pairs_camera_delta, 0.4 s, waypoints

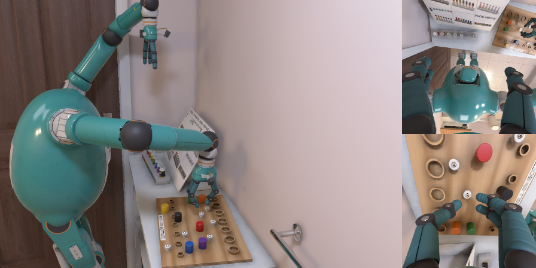R 2 247 1309, -10 95 30, -94 1 -35, 25, tips 0 -22 145, 12 20 146, -12 20 146. L -207 -294 1484, -2 95 32, 33 31 -89, 126, tips 0 75 145, 12 -74 147, -12 -74 147. Base. Camera 723, 3 -95 -32

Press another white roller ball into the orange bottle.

R: position x=+1 y=+8 z=+1 rotation rx=+0.1 ry=+0.1 rz=-0.4 grip=+1 thumb thumb_x=+0 thumb_y=+0 thumb_z=+0 index index_x=+0 index_y=-1 index_z=+0 middle middle_x=+0 middle_y=+0 middle_z=+0 | L: position x=+0 y=+0 z=+0 | base forward=+0 left=+0 turn_left=+0.0
